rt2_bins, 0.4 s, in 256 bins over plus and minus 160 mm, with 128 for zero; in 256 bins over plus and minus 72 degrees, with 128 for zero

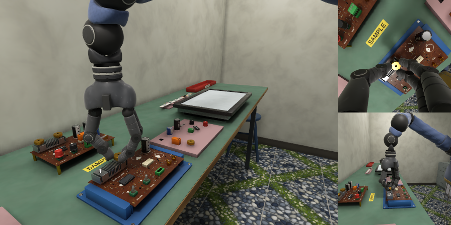R 665 253 75, 1 -1 -100, -65 -76 0, 13, tips 0 -18 176, 15 19 178, -15 15 177. Camera 279 472 311, 65 -69 -31, -73 -69 -1

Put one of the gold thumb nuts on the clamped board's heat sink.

0 129 127 128 130 128 50 255 128 128 128 128 128 128 128 128 128
